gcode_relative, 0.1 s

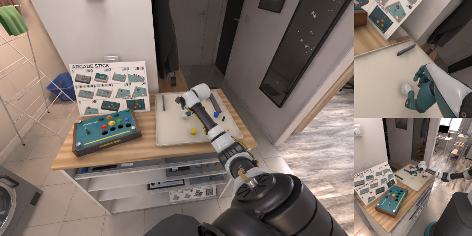R 542 -496 52, 0 0 -100, 97 -26 0, 16, tips 17 25 106, 18 69 108, 6 44 74, -10 40 66, -22 39 59. Base. Head -38 42. Camera 70 -57 611, 57 -45 -69, -61 -79 1

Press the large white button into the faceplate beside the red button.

G91 G1 X0.7 Y0.5 Z-5.8 A0.0 B0.0 C0.0 S15.9
